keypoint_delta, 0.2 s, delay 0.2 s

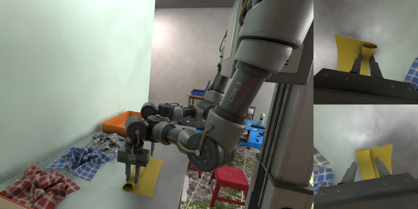R -22 407 755, 0 100 0, 98 0 -20, 54. L -60 424 572, 0 100 0, -98 0 20, 23. Base. Camera 452, 2 21 98, 100 -8 0

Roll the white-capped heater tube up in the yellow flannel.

R501516500499499500499500500 L500501500504499500496499501 B500500500
